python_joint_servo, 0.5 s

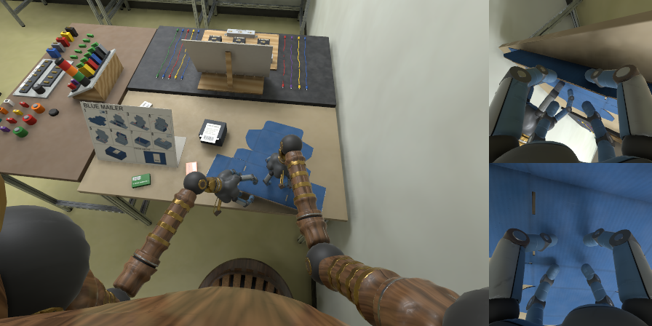R joints -20 12 4 80 3 -90 -29, 610 -65 28, 1 6 -100, 70 71 5, 71, tips 0 -46 179, 45 0 178, 0 45 178, -45 0 178. L joints -44 -21 29 108 42 -60 -52, 504 68 88, 35 -59 -73, -37 63 -68, 76, tips 0 49 179, 47 0 179, 0 -47 179, -47 0 179. Torso joints 571. Base. Camera 102 12 1019, 49 8 -87, 16 -99 0
right.servo_j([-0.354, 0.207, 0.077, 1.398, 0.044, -1.573, -0.510])
right.gripper.move(0.071)
right.move_thumb(0.000, -0.046, 0.179)
right.move_index(0.045, 0.000, 0.178)
right.move_middle(0.000, 0.045, 0.178)
right.move_ring(-0.045, 0.000, 0.178)
left.servo_j([-0.769, -0.364, 0.508, 1.888, 0.738, -1.040, -0.905])
left.gripper.move(0.076)
left.move_thumb(0.000, 0.049, 0.179)
left.move_index(0.047, 0.000, 0.179)
left.move_middle(0.000, -0.047, 0.179)
left.move_ring(-0.047, 0.000, 0.179)
torso.move(0.571)
base.move(0.000, 0.000, 0.000)

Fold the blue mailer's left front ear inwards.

right.servo_j([-0.345, 0.055, 0.133, 1.566, 0.311, -1.488, -0.415])
right.gripper.move(0.074)
right.move_thumb(0.000, -0.047, 0.179)
right.move_index(0.047, 0.000, 0.179)
right.move_middle(0.000, 0.047, 0.179)
right.move_ring(-0.047, 0.000, 0.179)
left.servo_j([-0.856, -0.219, 0.815, 1.793, 0.743, -1.515, -1.221])
left.gripper.move(0.075)
left.move_thumb(0.000, 0.047, 0.179)
left.move_index(0.048, 0.000, 0.179)
